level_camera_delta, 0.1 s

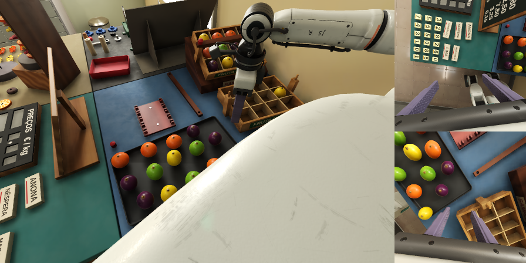R 126 419 410, 1 100 0, 24 -1 97, 61. L -381 234 -23, 0 100 0, 74 0 67, 128. Base. Head -42 52. Camera 514, 0 79 62, 100 0 0

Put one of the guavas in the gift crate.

R457499467499509501500 L500500500 E501500
